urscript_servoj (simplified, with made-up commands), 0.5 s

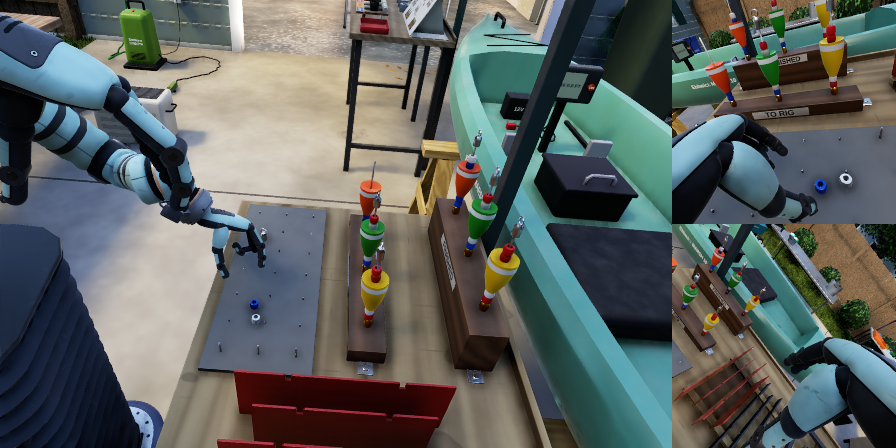R joints 146 91 -99 123 -108 96 -149, 407 -229 446, 0 0 -100, 100 0 0, 81, tips 13 -10 103, 18 89 104, 3 90 105. L joints 29 27 -37 121 37 -98 115, 470 67 77, 17 -47 -87, -94 -34 0, 33, tips 12 -8 105, 13 -70 106, 5 -37 62. Torso joints 240. Base. Camera 515 -477 616, 15 76 -63, 99 -14 7
right: servoj([2.5482, 1.5908, -1.7203, 2.1433, -1.8834, 1.6820, -2.6023])
right: rq_move(0)
right: set_thumb([0.013, -0.010, 0.103])
right: set_index([0.018, 0.089, 0.104])
right: set_middle([0.003, 0.090, 0.105])
left: servoj([0.5068, 0.4798, -0.6417, 2.1205, 0.6516, -1.7110, 2.0009])
left: rq_move(149)
left: set_thumb([0.012, -0.008, 0.105])
left: set_index([0.013, -0.070, 0.106])
left: set_middle([0.005, -0.037, 0.062])
set_torso([0.240])
set_base([0.000, 0.000, 0.0000])

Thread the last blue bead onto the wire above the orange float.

right: servoj([2.5477, 1.5907, -1.7204, 2.1444, -1.8836, 1.6814, -2.6011])
left: servoj([0.5200, 0.4390, -0.7398, 1.9372, 0.4917, -1.5118, 1.9833])
left: rq_move(185)
left: set_thumb([0.013, -0.015, 0.105])
left: set_index([0.013, -0.060, 0.106])
set_base([0.000, 0.000, -0.0001])
